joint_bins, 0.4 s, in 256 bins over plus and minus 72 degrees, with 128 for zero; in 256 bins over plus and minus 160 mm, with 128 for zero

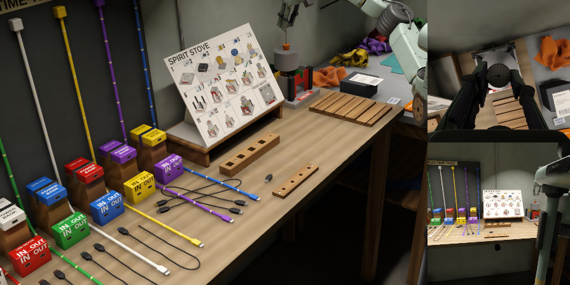R joints 38 116 -69 60 -88 102 -149, 867 -49 1162, 36 -3 -93, -8 -100 1, 34. Torso joints 618. Base. Camera -417 1284 1703, 70 -52 -49, -63 -78 -8

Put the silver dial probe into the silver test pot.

133 121 129 141 125 124 134 56 128 128 128 128
